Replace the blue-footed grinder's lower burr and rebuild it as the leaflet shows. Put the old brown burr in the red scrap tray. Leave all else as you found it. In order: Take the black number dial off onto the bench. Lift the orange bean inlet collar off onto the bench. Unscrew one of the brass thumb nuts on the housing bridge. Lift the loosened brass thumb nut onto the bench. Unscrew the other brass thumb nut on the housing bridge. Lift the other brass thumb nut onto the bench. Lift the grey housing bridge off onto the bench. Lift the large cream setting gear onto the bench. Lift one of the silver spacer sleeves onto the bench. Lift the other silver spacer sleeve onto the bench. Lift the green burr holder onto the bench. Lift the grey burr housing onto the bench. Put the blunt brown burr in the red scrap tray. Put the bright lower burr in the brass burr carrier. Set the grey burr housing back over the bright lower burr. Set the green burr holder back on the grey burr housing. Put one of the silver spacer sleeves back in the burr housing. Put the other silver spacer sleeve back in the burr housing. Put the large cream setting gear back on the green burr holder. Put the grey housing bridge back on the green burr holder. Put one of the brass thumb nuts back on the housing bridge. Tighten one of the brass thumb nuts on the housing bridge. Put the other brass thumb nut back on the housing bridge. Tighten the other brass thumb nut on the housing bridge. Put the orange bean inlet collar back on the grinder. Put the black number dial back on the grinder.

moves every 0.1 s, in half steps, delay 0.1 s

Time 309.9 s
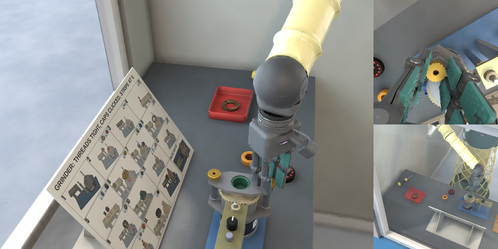C539 R531647387500600499404500471023e597535472

R500500498502608500500e505464468
R500500498502610500500
R500500498500610500500e508460461
R500500498500610500500e509460459
R500500498502612500500
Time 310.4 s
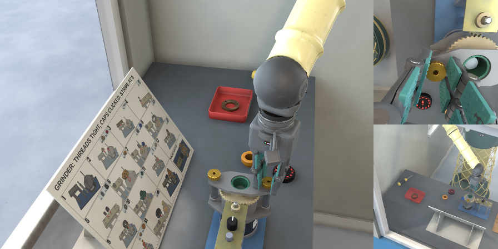C539 R531647387500600499425500566023e599525463

R498500498502612500500e510458449
R498500498502612500500
R498498498502612500500e513460443
R498498498502612500500
R498498498502612500500
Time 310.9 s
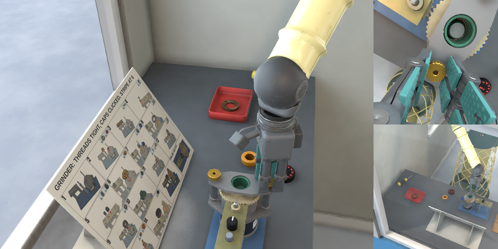C539 R531647387500600499521501598023e602514448

R498498500502610500500e516464430
R500498500502612500500
R500498500502612500500e519470422
R500498500504612501500
R500498500504588499500e515482436
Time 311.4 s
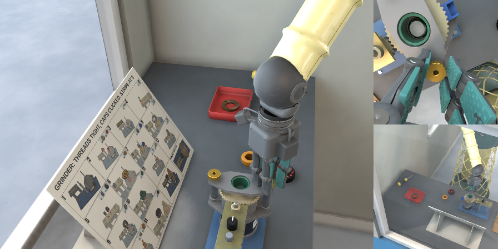C539 R531647386500600499595500532023e607505429

R500498500502542498500
hold
hold
R500498500500500500513
hold
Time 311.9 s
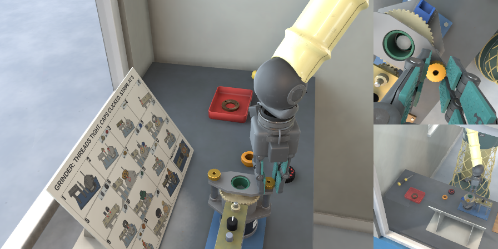C539 R531647386500600499600500503024e607505426

hold
hold
R500500500500492500500
R500500498500456500500
R502500500500418500500
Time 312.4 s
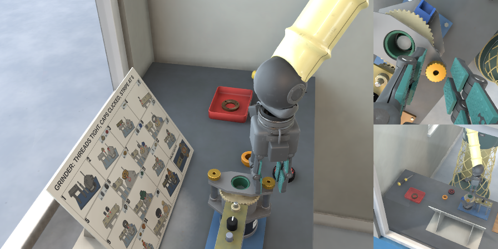C539 R531647386500600500600500509037e607505428

R500500502500400500500e483524568
R500500502500398500500
R500500500500398500500
R500500498500396500500e483534566
R500500498500398498500
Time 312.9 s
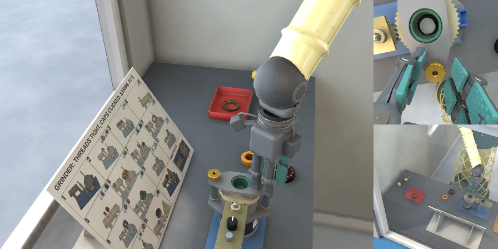C539 R531647387500600500552500585037e603512445

R500500500500398498500
R500500500498400500500e486540559
R500500498498398500500
R500500500498398500500e488540549
R500500500500398500500e489540545
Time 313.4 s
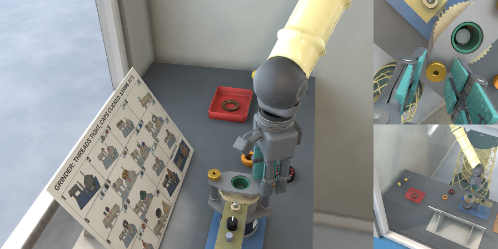C539 R531647387500600500460500592037e599523460

R500500500500398500500
R502502498500396500500e492540537
R500500498498396500500
R500500498498398500500e493538531
R500500500500398500500
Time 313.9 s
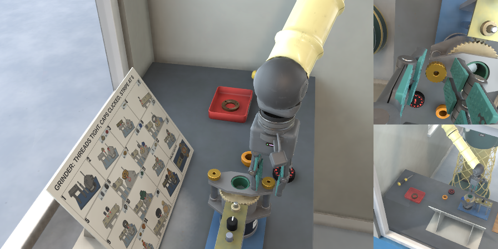C539 R531647387500600500402500519037e597533470

R500500498500398500500e494534525
R500500498500398500500
R500500500500396500500e494536523
R500500500498396500500
R500500500498398500500e497530520
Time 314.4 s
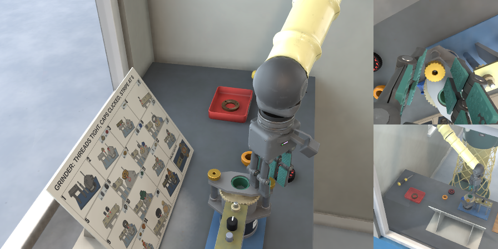C539 R531647387500600500429500430037e596542477

R502500498500398500500e495530515
R502500498500398500500
R500500500500398500500e496530513
R500500500500406500500
R500500500500440500500
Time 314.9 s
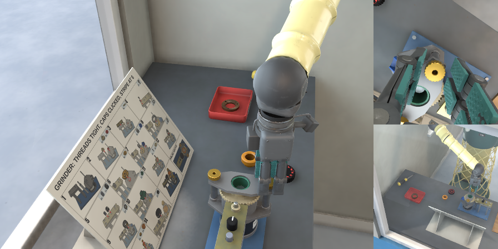C539 R531647387500600500516500401037e595549480

R500500500500478500500
hold
R500500498500502500463
hold
R500500500500500500500
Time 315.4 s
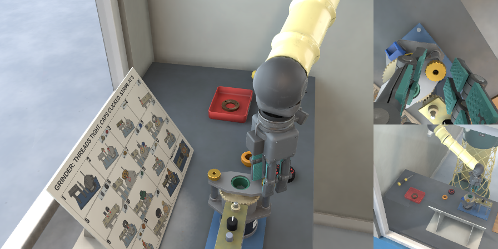C539 R531647387500600500533500406025e595549480

hold
R502500498500508500500
R502500498500544500500e500496498
R502500498500580500500
R502500498500598500500e502478488
